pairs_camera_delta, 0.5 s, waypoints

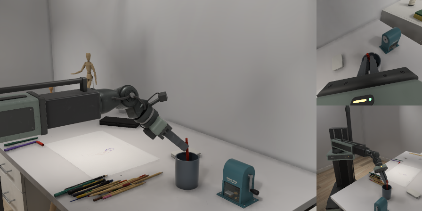R 79 129 1191, 70 60 39, 29 25 -92, 8. Camera 576, 0 -97 -26

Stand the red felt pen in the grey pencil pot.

position x=-1 y=+19 z=+5 rotation rx=+0.3 ry=+0.2 rz=-0.9 grip=-8
